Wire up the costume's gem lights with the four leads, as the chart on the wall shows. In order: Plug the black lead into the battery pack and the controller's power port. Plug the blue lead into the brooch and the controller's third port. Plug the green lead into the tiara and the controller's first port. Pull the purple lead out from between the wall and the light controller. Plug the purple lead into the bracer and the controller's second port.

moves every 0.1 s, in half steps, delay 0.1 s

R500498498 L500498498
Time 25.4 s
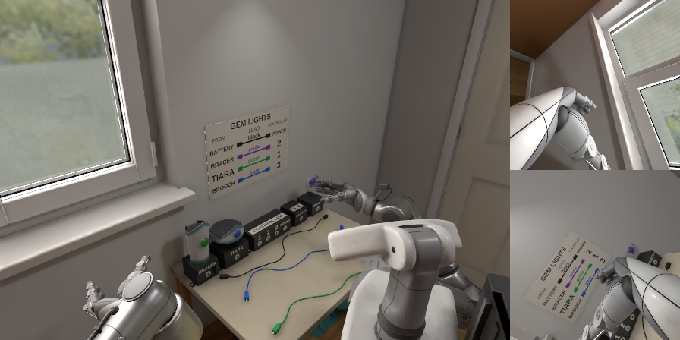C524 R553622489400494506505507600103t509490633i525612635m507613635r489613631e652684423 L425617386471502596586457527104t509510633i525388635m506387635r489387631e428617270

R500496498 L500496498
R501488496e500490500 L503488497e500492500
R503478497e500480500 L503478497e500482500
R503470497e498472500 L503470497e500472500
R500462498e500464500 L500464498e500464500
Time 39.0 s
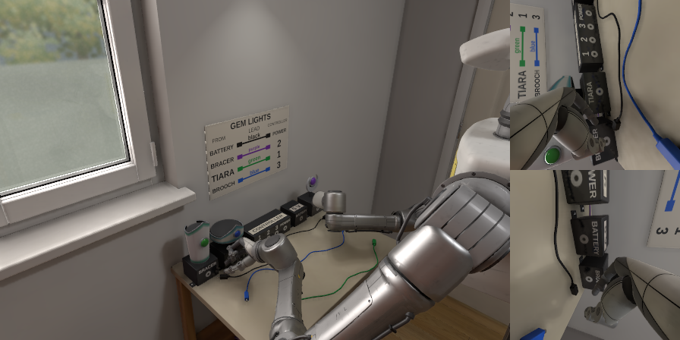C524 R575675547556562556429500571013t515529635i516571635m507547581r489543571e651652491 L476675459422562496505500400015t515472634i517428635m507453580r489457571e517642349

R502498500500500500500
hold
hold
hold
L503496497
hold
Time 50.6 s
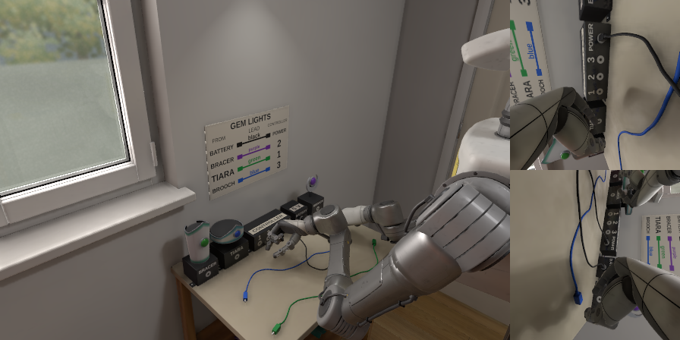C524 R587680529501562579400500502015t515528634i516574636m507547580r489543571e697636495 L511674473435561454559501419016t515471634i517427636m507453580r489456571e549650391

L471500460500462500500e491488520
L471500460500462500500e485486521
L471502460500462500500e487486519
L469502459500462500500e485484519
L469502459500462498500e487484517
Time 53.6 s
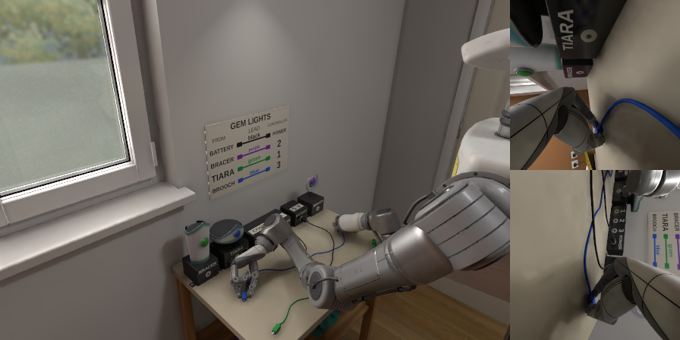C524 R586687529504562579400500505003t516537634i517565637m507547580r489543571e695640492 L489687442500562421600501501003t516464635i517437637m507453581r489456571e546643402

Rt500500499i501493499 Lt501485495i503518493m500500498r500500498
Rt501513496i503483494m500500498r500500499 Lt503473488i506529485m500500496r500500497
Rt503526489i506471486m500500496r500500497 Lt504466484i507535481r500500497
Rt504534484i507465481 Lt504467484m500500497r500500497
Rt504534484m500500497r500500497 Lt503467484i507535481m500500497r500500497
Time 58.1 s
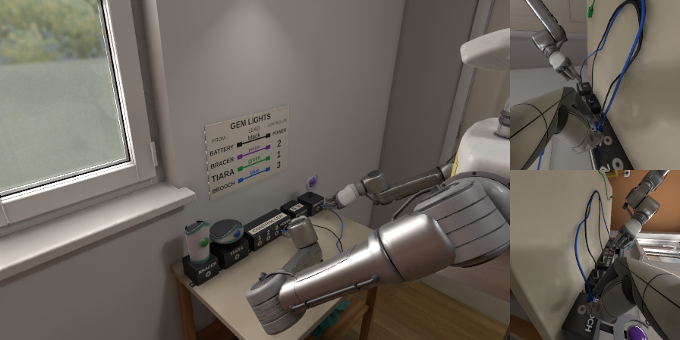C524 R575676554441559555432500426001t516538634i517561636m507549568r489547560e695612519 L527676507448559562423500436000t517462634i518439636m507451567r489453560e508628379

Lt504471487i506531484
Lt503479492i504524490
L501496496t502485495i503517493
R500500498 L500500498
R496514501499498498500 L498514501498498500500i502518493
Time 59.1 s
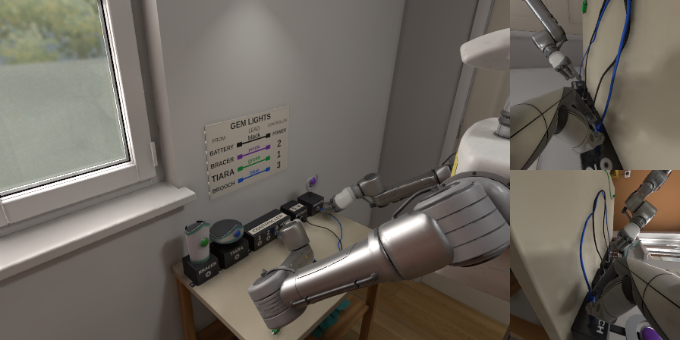C524 R573682556441561553433500426001t516538634i517561636m507549568r489547560e690615519 L524682510449561561424500435002t516462634i517439636m507451567r489453560e510630382

R492496506 L492496506
R492496508 L490498506
R491498510t503518494i503482493 L488498507t503482494i504519492
R489500512t504522492i504478491m500499500 L485500511t503479493i504523491
R486500513t504525490i505475489 L483500512t504476491i505526489
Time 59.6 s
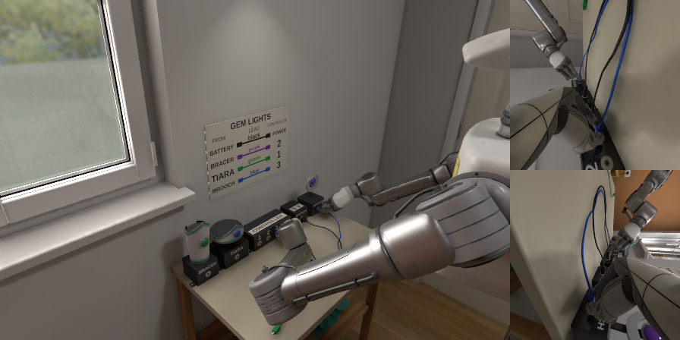C524 R571682557441561553433500426001t516538634i517561636m507549568r489547560e688615520 L522682511449561561423500436001t516462634i520439636m507451567r489453560e510629384

R486500515t505528488i506472487 L483500512t504473489i502529486
R486500513t505531486i506469484 Lt505469486i504532483
Rt505533484i507465481 L486502507t505467484i507535481
Rt505531485 Lt505467485
Rt505531485 Lt505468485
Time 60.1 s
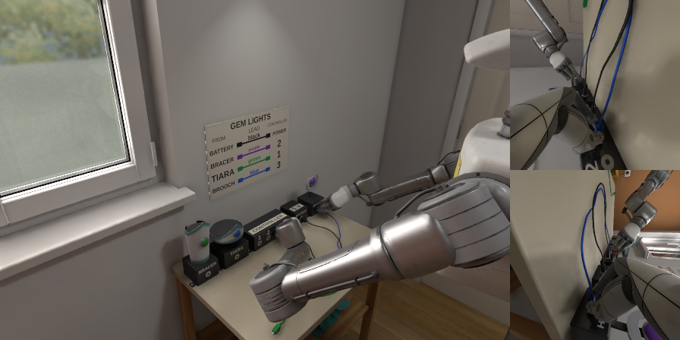C524 R570682558441561553433500426000t517540633i518562636m507548568r489547560e687615521 L522682512449561561423500436000t517461634i518439636m507451567r489453560e510628385

Rt503522491i504474488 L488502505t503477491i504526488
R495498503t501507498i501492498 L493500502t501493498i501508498
R498498500t500499500i499500500 L498498500t500501500i500499500
R499498498i499500500 L499498498
R500498498t500499500i500500499 L499498498
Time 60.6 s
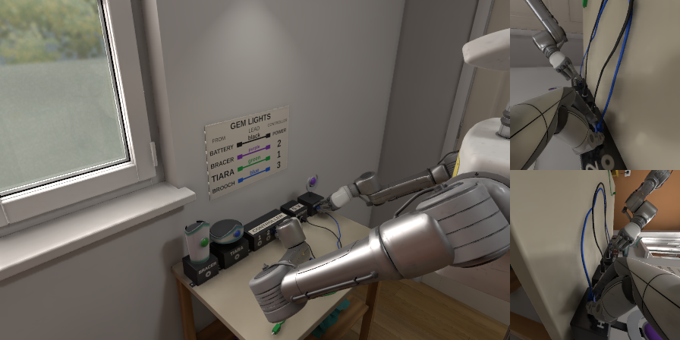C524 R570682559441561553433500426002t517538633i517564637m507548568r489547560e687615521 L522682512449561561424500435003t516463634i518436637m507451567r489453560e510629384

R503498495i500500499 L501498496t500500499i500500499
R504492493t500497500i500503500 L504494493t500503499i500498499
R507478489t499493500i499508499m500500502r500498504 L507478489t499507500i499492499m500500502r500502504
R512462484500502500500t498489500i499509499m500499508r500499505 L512462484500496500500t498510501i498489499m500503505r500501505
R524452471500510500500t499493500i499506499m500500506r500499506 L522454477500486500500t499506501i499493500m500502505r500501506e489492493
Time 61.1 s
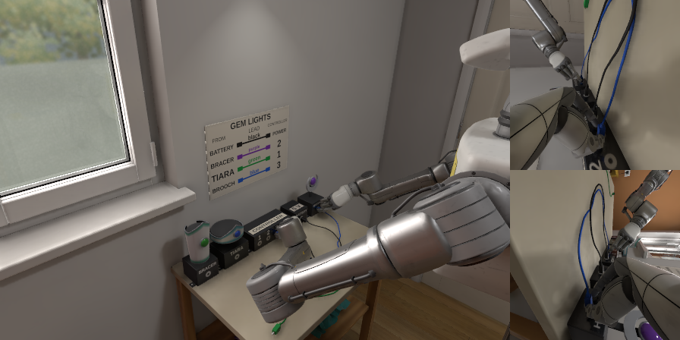C524 R572677556442561554432500427015t515529634i517573635m507547573r489546564e690612521 L523677510447561559425500434015t515471634i517427635m507453571r489455564e508627383

R533452459500518500500t499498501i499502500m500500503r500499506 L531456466500474500500i499498500m500501508r500501506
R539464450500524500500i500499500m500498504 L528466455500468500500t500499500m500500507r500501505
R541480444502530500500m500499506r500498504 L519474447500464500500i500501500m500500502r500501504
R540494440501534502500i500499500 L507488440500462500500m500500502
R540502438500536502500 L498498434500462500500i500501500m500500502
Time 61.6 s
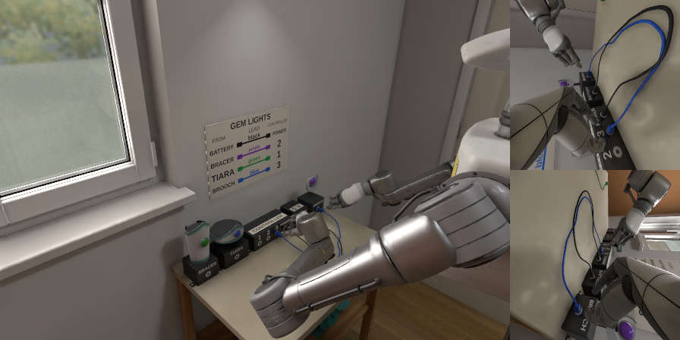C524 R582671544456561566417500445015t515528635i517573635m507546579r489543571e704607516 L528670498434561543446500416015t515471634i516426635m507453577r489456571e513634376

R540506438500536500500 L492504432500464502500
R541506436500538500500e521532464 L492504432500462502500m499499502
R543506436502538500500 L490504432500462502500
R542506438502538500500 L493504430500462502500
R542506440500538498500 L493504430500462500500e535528476
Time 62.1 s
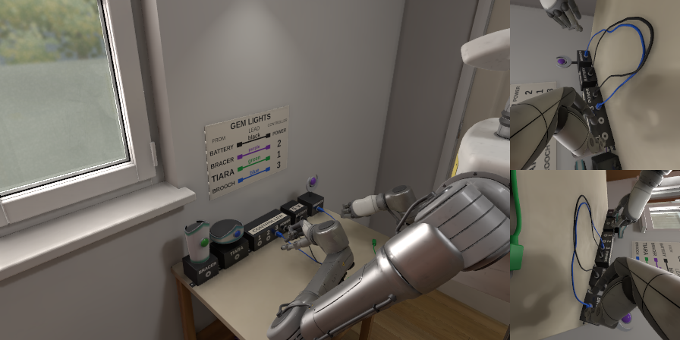C524 R595673527484562577402499480015t515528635i516573635m507547580r489543571e710617504 L524672477423561516480500402015t515471634i516427635m506453580r489456571e522645367

R540506438500538498500 L490504432500462500500
R540508438500538500500 L488506431500462502500
R539510442502536500500 L490506432500462502500
R539516444502534499500e496560425 L490504432500462502500
R536522445500532498500e493554428 L490504432500462502500
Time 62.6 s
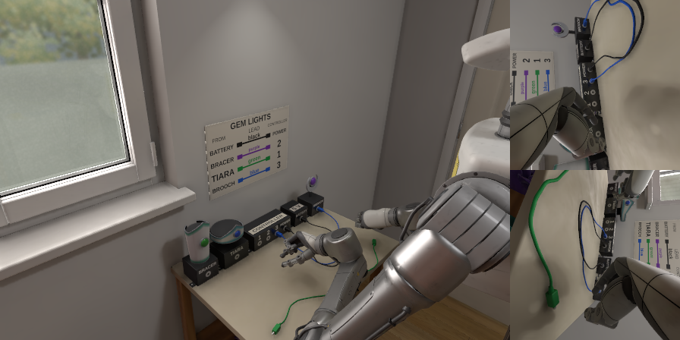C524 R606676513508562578400500510015t515528635i516573635m507547580r489543571e712633485 L521673460422561491511501401015t515471634i516427635m506453580r489456571e532651360

R528524453500526498500e494542435 L490506434498464500500
R521522464500518498500e494530449 L488504433498462500500
R511512480 L488504431500462502500
R503504495502502500500 L488506431500462502500
L488504431498462500500
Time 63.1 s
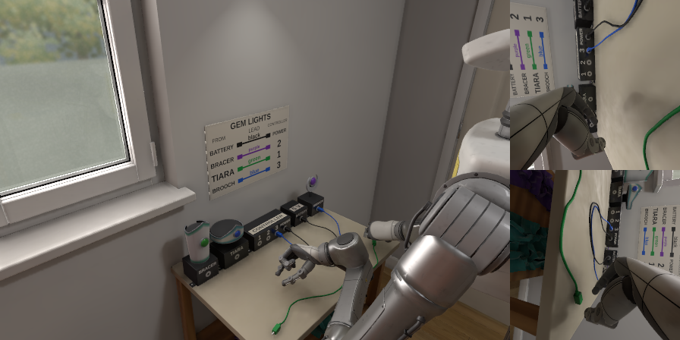C524 R611680505519561577403500524015t515528635i516573635m507547580r489543571e711639475 L518674439431562463547501412015t515471634i516427635m506453580r489456571e540656354

L488504433498464500500e556522481
L488508433500464502500e579526480
L487512429500464502500e587526480
L488518425498464501500e575518480
L487522427498466500500
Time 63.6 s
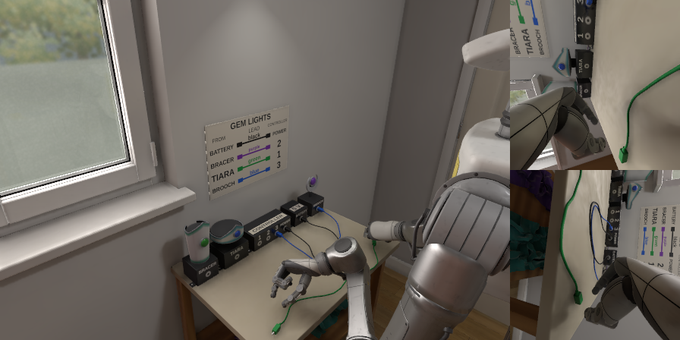C524 R611680505518561577403500524015t515528635i516573635m507547580r489543571e711639475 L515676421445562444571500430015t515471634i516427635m506453580r489456571e558661348

L486522439498472501500
L490516456500480502500
L496508476500490500500
hold
hold
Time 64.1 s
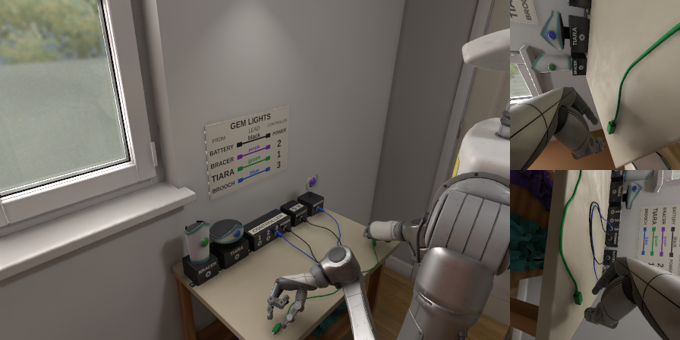C524 R611680505518561577403500523015t515528635i516573635m507547580r489543571e711639475 L513680411454562436581500441015t515471634i516427635m506453580r489456571e562662344

R501500496500502500500 L500502500
R499514496500506500500 L498512500500498502500
R497528495500510500500t501503500i500498500 L498520500500494502500
R497532497500508500500t501506500i500495500 L498524500
R499528498i500495500 L498522500t500499500i500501500
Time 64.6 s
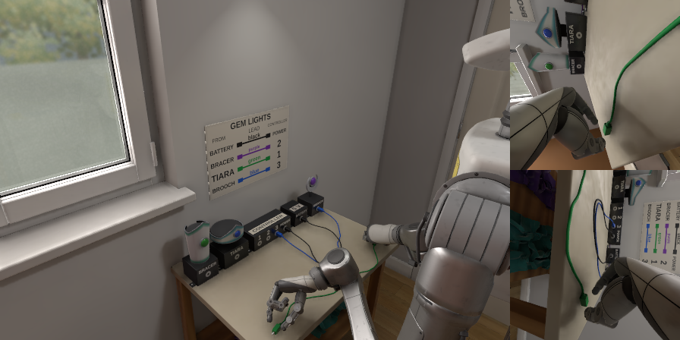C524 R611686505523561576404500529010t516533635i517570636m507547580r489543571e708642471 L513684412456561435583500444015t515471634i516427635m506453580r489456571e563662346

R500516498t501505500i500495500 L500520498t501496500i500505500
Rt501505500i500495500 L501516496
Rt501505500i501494500 L500510498t501497500i500505500
Rt501507500i501494500 Lt500497500i500505500
Rt501507499i501494500 Li500505500
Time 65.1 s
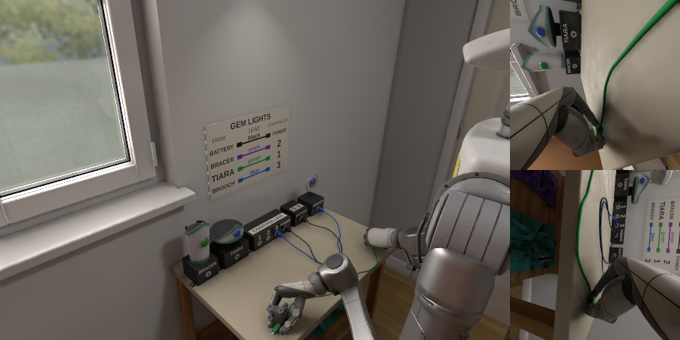C524 R611687505523561576404500529003t516536635i517564636m507547580r489543571e708642471 L513687412455561435583500444008t516467634i516432636m506453580r489456571e563662345

Rt501504499i501496499 Lt501497501i501506500
Rt502516495i503486495m500500499r500501499 Lt500497500i501507499
Rt503528489i505474488m500500497r500500497 Lt501496500i501509499
Rt505536482i507465481m500500496 L501502496t501494500i501508499
Rt504535483r500500497 Li501508499
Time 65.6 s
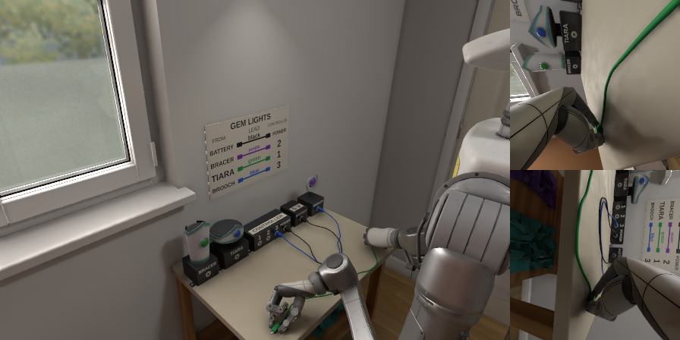C524 R611687505523561576404500529000t517539635i517562636m507547577r489543569e708642471 L513687412455561435583501444003t516463635i517436637m506453580r489456571e563662345

Rt504535483i507465482m500500497r500500497 Lt501493498i502511497
Rt504535483m500500497r500500497 Lt502480492i504523490m500500497r500500498
R499498496t504535483m500500497r500501497 L500498498t504469485i507534482r500500497
R491482494500496500500t504535483m500500497r500501497 L499480504500506498500t504466483i507535480m501500497r500500497
R479462493500492500500t504535483m500500497r500501497 L497460512500514500500t503469486i506531484m501500497r500500497e499500498
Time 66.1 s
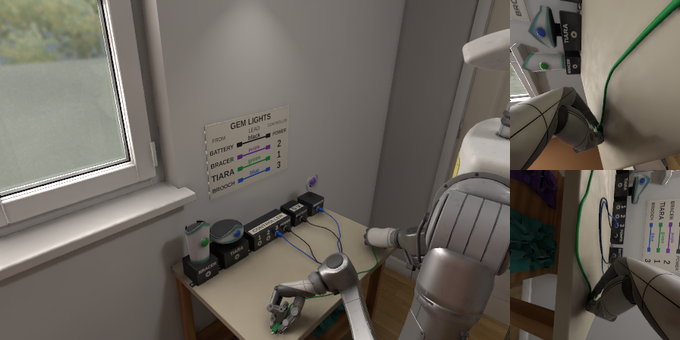C524 R610686505522561576404500528000t517540634i517562636m507547573r489544564e708643471 L513686412454561436582500442000t516462634i517439636m507453577r489456568e563662345

R469446490500490500500t503528488i506471486m500500497r500501497 L495446519500520500500t502477491i504523490m500500497r500500497e506500501
R460444486500486500500t502520493i504479492m500500497r500501497 L494446525500524500500t501485495i502517494m500500497r500500497
R441458481500480500500t501516494i503482493m500500497r500501498e461512532 L493462529500530502500t501483494i502518493m500500497r500499497
R421474478502472500500t501517494m500501498r500502499e448516536 L493480529500536502500t502479492i503523490m500500497r500499497
R407486475502468500500t501519494i501480492e439516536 L490492531502538500500t503476490i505526488m500500497r500499497
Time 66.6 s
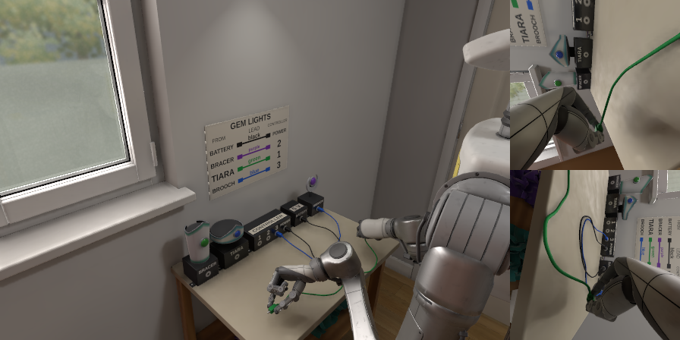C524 R595675502509561579401500512000t517539635i517563636m507548568r489546560e699645478 L510675420439561449565500424000t517462634i519438636m507452572r489455563e559661343

R404494472502466500500t502523491i504477490e435514537 L490496533502538500500t503473489i504529486m500500497
R401496473500466500500t503527489i505474488e433512539 L489498534501538502500t504470487i502532483m500500497r500499498
R401498473500466502500t503530487i504471486e430508540 L489498534500538502500t504467484i506535481m500499498
R401498473500466502500t504532485i503468483 L489498534500538500500t504467484i507534482m500499498r500499499
R401498475500464502500t504535483i506465481 L487498534502538500500t505467484
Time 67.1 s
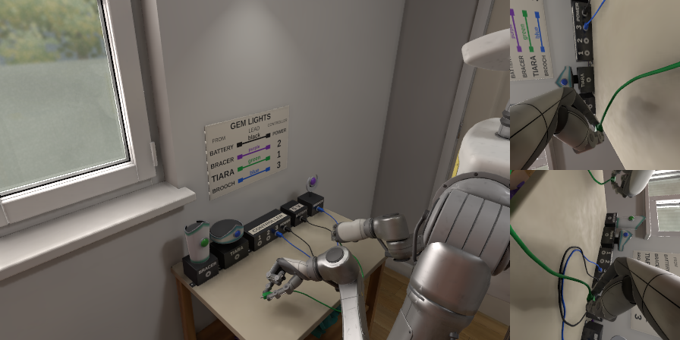C524 R568674495485560579402500481000t517539635i517562636m507548568r489547560e681649488 L507674431425560472535500406000t517461634i518439636m507451568r489454560e548658337

R401496475500464502500t504535483 L487498534502538500500t505467484
R401496473500466500500t504535483 L487498534500538500500t504468485
R401496475500466500500t505535483i507466482 L487498534500538500500t504468485
R401498477500464502500t505535483e420478548 L487498534502538499500t504467485
R401498475500464502500t505535483 L487498534502538499500t505467484
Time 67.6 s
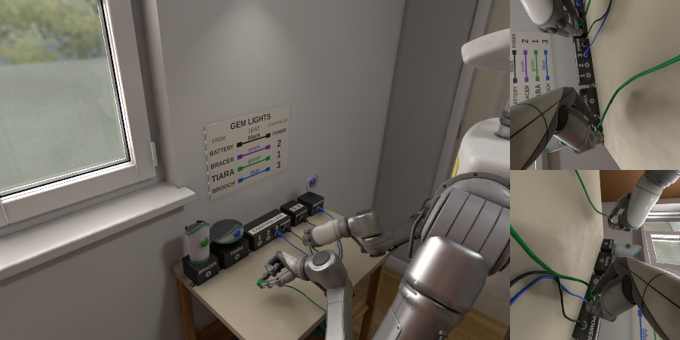C524 R536673488459559569414500448000t517539635i517562636m507548568r489547560e660646499 L503674443420559503497501400000t517461634i517439636m507451567r489454560e535651332

R404498478500466500500t504535483 L486498533502538500500t505467484
R411498486500468500500t504535483 L486498533500538500500t505467484
R420500497498470501500t504535483 L485498535500538500500t505468485
R437504511498478501500t504535483 L485498535500538500500t505468485e432450500
R454510526498484500500t504535483 L485498535500538500500t505467485
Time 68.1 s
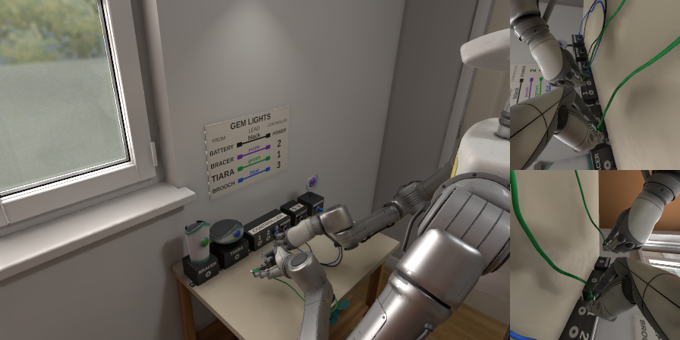C524 R516674487444558558428501430000t517539635i517562636m507548568r489547560e641639508 L500674453424559527466500406000t517461634i517439636m507451567r489454560e519641331

R466510531500488500500t504535483 L483498535500538500500t505467484
R474508529500490502500t504535483 L483498535502538500500t505467484
R487504517t504532485i507468484 L483498535500538498500t505468485
R498500508t503524490i505476489m500501499 L479500534500536498500t505468485
Rt501517494i503482493r500500499 L471504534500530500500t505467484
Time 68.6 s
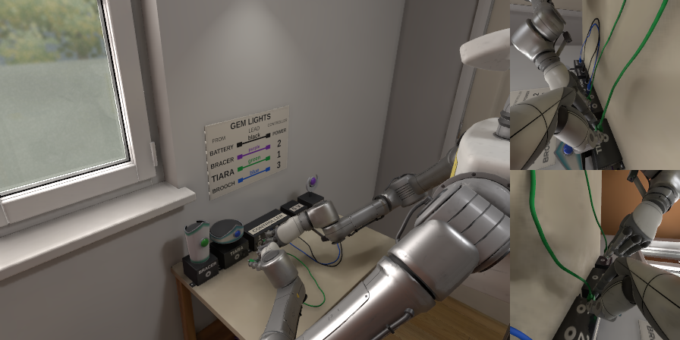C524 R509676492439558554434500425000t517539635i517562636m507549567r489547560e637635512 L495674465439558553434500425000t517461634i517439636m507451567r489454560e504627335

Rt501517494 L466506537500522500500t505467484
Rt502518494 L467508533500516500500t505467484
Rt502518494m500500501r500500501 L472508528500514500500t505468485
Rt502518494 L484502515t504471487i506532484
Rt502518494i503483494 Lt503478491i504524489r500499499
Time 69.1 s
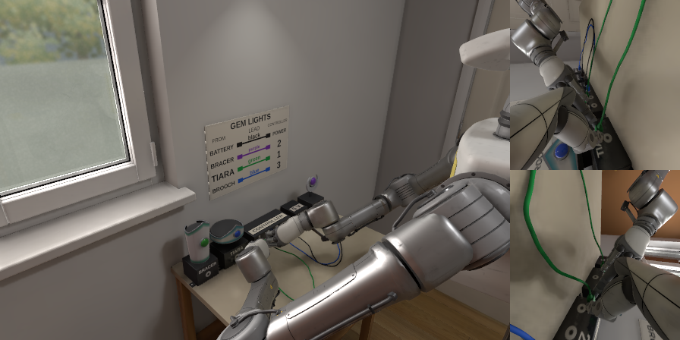C524 R509676492439558554434500425001t516538635i517562636m507549567r489547560e637635512 L489676473445558560426500433000t517461634i517439636m507451567r489454560e497620343

Rt502518494 L502498499t502485495i503517493m500500499
Rt502518494 L502498499500502500500t502485495
Rt502518494i503482493 Lr500500501
Rt502518494 Lm500500501
Rt502518494
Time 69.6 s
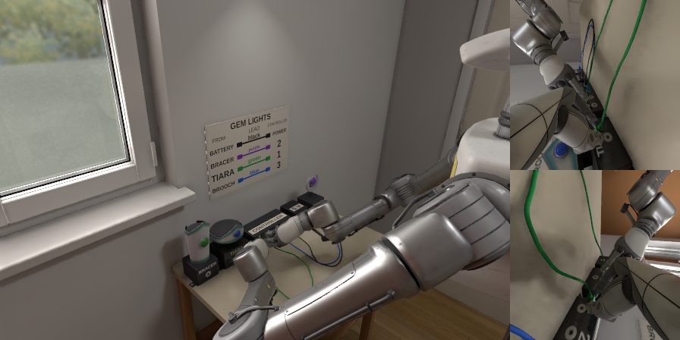C524 R510676492439558554434500425001t516538635i517562636m507549568r489547560e638635512 L489676472446558561425500434001t516462634i518439636m507451567r489453560e497619344

Rt501518494
Rt501518494 L504498499
R504498499t501518494
Rt501518494
Rt501518494
Rt501518494
Rt501518494
R500504502499498498500t501518494 L500506500
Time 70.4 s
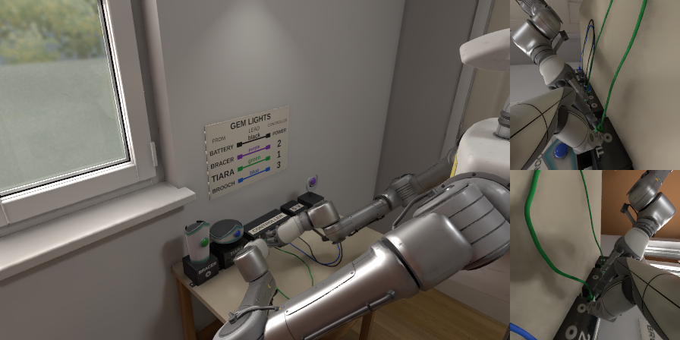C524 R510676492439558554434500425001t516538635i517562636m507549568r489547560e638635512 L489676472446558561425500434001t516462634i518439636m507451568r489453560e497619344

R497516503497496495500t501518494 L497518503498502500500
R494524507497496495500t501518494 L494526507
R494526507495496495500t501518494 L494524509499502498500
R494518507t501518494 L494516509
R494506507t501518494 L492504508
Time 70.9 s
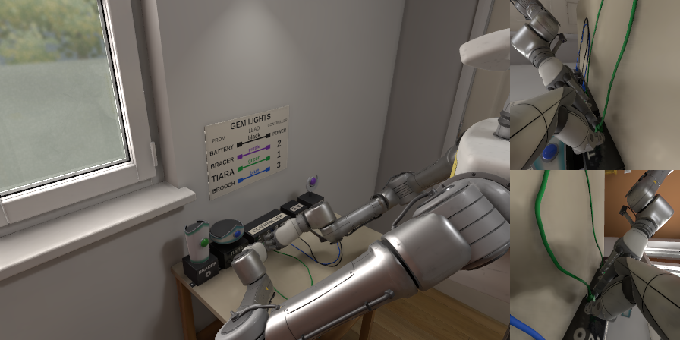C524 R508682494440562550436500423001t516538635i517562636m507549568r489547560e635633513 L487682474448560561424500435001t516462634i518439636m507451568r489453560e498621347

R494500507t501518494 L494498509
R496498507t501518494 L492496508
R496498507t501518494 L492498508t504484495i502516494
R494498509t501518494 L491498510t504482494i502518493
R491498510t502520493i504481492 L487500511t505479492i503522491
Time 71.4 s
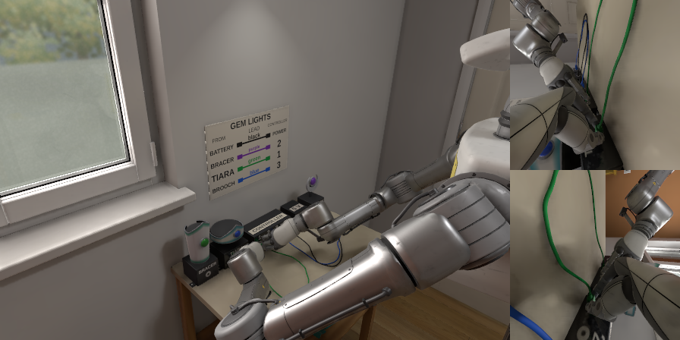C524 R507682495440563550436500423001t516538635i517562636m507549568r489547560e634632513 L486682476448560561424500435001t516462634i518438636m507451568r489453560e497620350

R491500512t502523491i504477490 L484500513t505475490i504525489
R488500514t503527489i504475488 L484500513t506472488i506528487
R486502513t503530487i501472486 Lt506470486i505531484
R486502513t504533486i502469484 L490500506t506468485i506535482
Rt504536483i505466482
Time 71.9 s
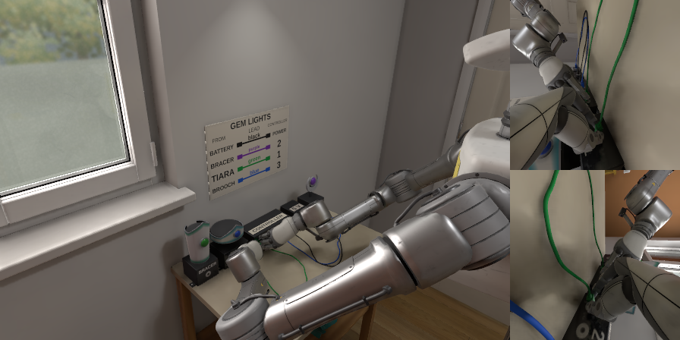C524 R506682497440563550436500423000t517539634i519562635m507549568r489547560e632632514 L485682477448560561424500435000t517460633i517438636m507451568r489453560e497620352

Rt504536483 Li507535482
Rt504536483
Rt504535483
Rt503527489i504473488 Lt504476490i505527488
R497500505t501509497i501490497 L495498503t501492497i501510497
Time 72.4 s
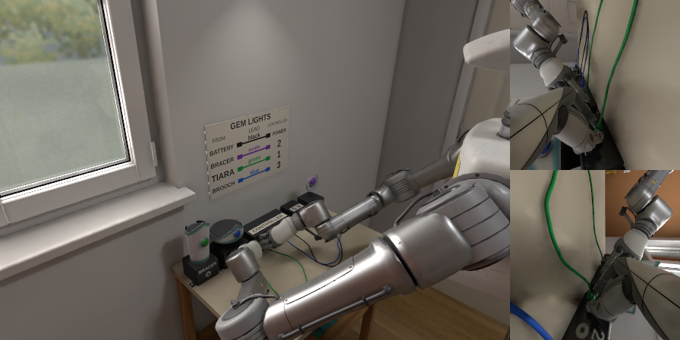C524 R505682497440563550436500423000t517540634i518563636m507549568r489547560e632632514 L485682477448560561424500435000t517460633i517437636m507451568r489453560e497620351

R500498502t500499500i499500500 L500498500t500501500i500499500
R500498500 L500498498
R502498500t500499500i500500499 L500498498i500499500
R504498499i501500500 Lt500501500
R505496497t500498500i501502500 L505494495t500502500i500498500
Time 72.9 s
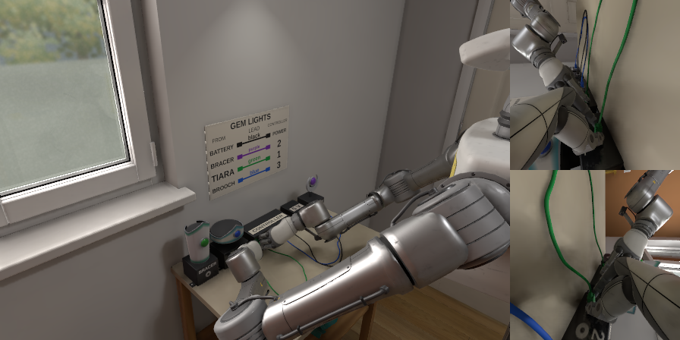C524 R505682497440563550436500423004t516537634i518565636m507549568r489547560e633632514 L484682477448560561424500435004t516463633i517435636m507451568r489453560e497620351

R508480494t499493499i500506499m500498503r500498503 L508480492t499507500i499493499m500501503r500502503
R514464487t499491500i499509499m500499503r500499505 L512464486t498509500i499490498m500501504r500501505
R527452476i498506500m500499507r500499506 L522454477i499494499m500501508r500501506
R536450470m499500507r500499506 L532450463t500503501m500500505r500501506
R545454478496508499500t500499500m499500504r500499505 L529452439500492500500m500499504r500501505
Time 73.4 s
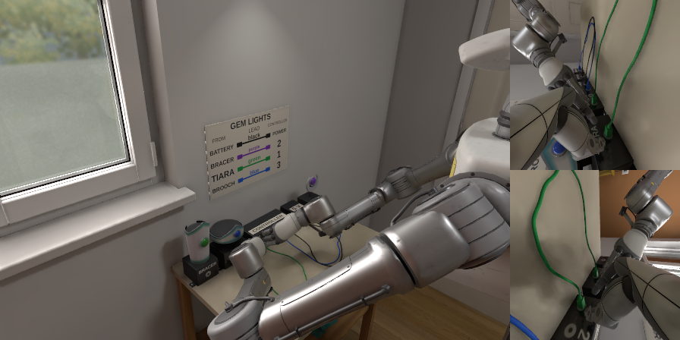C524 R511672492440563550435500424016t515528634i516573636m507547576r489545568e636629517 L490672470447560560425500434017t515472634i516426635m507453575r489455568e494615344

R548462491493520496500m500500502r500498504 L518458418500484500500i500501500m500500502r500502504
R548468506491528496500m500500502e525506500 L507468405498478500500m499500502
R546472515491532494500 L497474403498474500500m499500502
R549476520489536493500m500500502 L495476404500472498500m500500502
R548476522489536495500m500500502 L495478404500472498500m500500502
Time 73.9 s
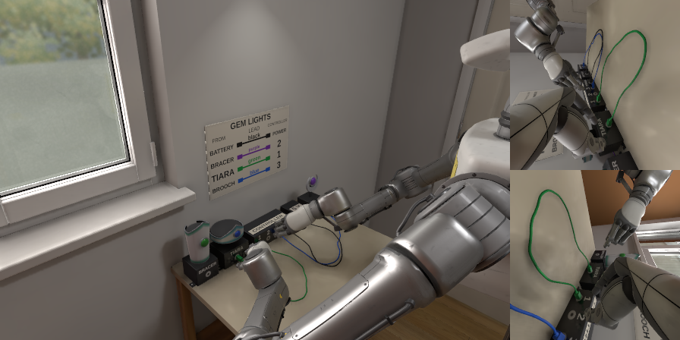C524 R523665494457570557419497442016t515528634i516573636m507547578r489543571e644630517 L489665447437561548439500421016t515472634i516426635m507453578r489457571e500614320

R550476523489536493500m500500502 L494478408498474500500m500500502
R550474523489536493500m500500502 L496480417498478500500
R550474523489536493500 L497486437500482500500
R550476523489536493500 L498492458500488500500m500500501
R550476525489536493500 L499496479500494502500
